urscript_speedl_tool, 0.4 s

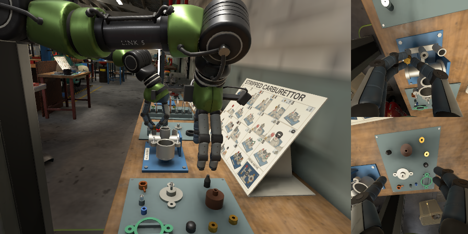R 66 184 398, 0 100 0, 7 0 -100, 99, tips 0 -59 145, 12 57 147, -12 57 147. L -60 244 709, -1 100 0, 98 1 -19, 5, tips 0 10 145, 12 -12 146, -12 -11 145. Base. Camera 331, 2 28 96, 100 -6 0

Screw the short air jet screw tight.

speedl(in_tool([0.000, 0.000, 0.000, 0.00, 0.00, 0.00]), a=5) # right
rq_move(54) # right
set_thumb([0.000, 0.000, 0.000]) # right
set_index([0.000, 0.000, 0.000]) # right
set_middle([0.000, 0.000, 0.000]) # right
speedl(in_tool([0.006, -0.004, -0.001, -0.01, 0.01, -1.56]), a=5) # left
rq_move(233) # left
set_thumb([0.000, 0.008, 0.001]) # left
set_index([0.000, -0.007, 0.001]) # left
set_middle([0.000, -0.008, 0.000]) # left
set_base([0.000, 0.000, 0.000])
